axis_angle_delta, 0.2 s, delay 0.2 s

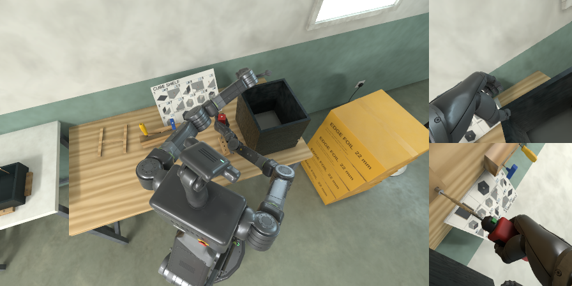R 566 186 964, 96 27 -6, -27 96 -2, 0, tips 16 37 121, 25 55 124, 4 44 119, -12 49 120, -27 76 109. L 748 128 1115, 28 -2 -96, -75 -63 -21, 47, tips 15 -16 124, 21 -78 126, 4 -78 125, -13 -79 121, -27 -80 109. Base. Camera -169 -157 2033, 45 25 -86, 46 -89 -2

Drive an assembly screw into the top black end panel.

right position: -0.2 -0.1 1.5; rotation: -0.03 0.12 -0.99 0.5; thumb: 0.3 3.1 -1.5; index: -0.5 -1.7 -0.7; middle: 0.0 0.0 0.0; ring: 0.1 -0.3 -0.1; little: -0.1 -0.1 0.0
left position: 0.1 0.0 0.0; gripper: 4.7; thumb: 0.0 -0.1 0.0; index: 0.0 0.0 0.0; middle: 0.0 0.0 0.0; ring: 0.0 0.0 0.0; little: 0.0 0.0 0.0
base: 0.0 0.0 0.0
